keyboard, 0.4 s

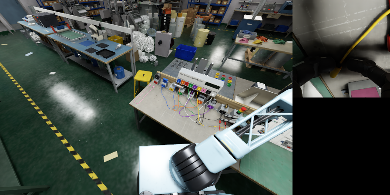R 858 897 395, 14 98 17, -62 -5 78, 18, tips 0 -22 158, 30 122 159, 0 19 160, -30 122 160. Base. Camera 902, 0 76 65, 100 0 0

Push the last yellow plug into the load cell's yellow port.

> f1 x4 thumb 0 4 0 index 0 1 -1 middle 0 -3 0
